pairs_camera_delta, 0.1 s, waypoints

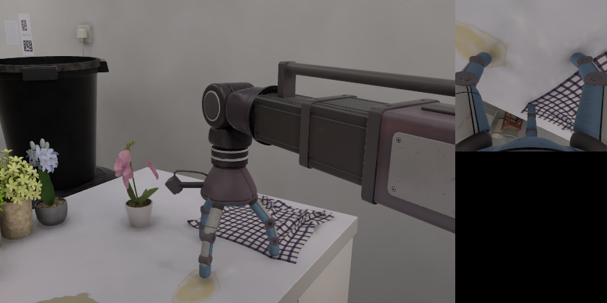R 0 166 758, -2 97 23, 44 -20 87, 139, tips 0 -77 146, 66 39 146, -67 40 146. Camera 1367, 0 -96 -28

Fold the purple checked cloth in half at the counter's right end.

position x=-19 y=+7 z=-29 rotation rx=+0.2 ry=+5.6 rz=+2.1 grip=-2 thumb thumb_x=+0 thumb_y=+1 thumb_z=+1 index index_x=+0 index_y=-1 index_z=+1 middle middle_x=+1 middle_y=-2 middle_z=+1
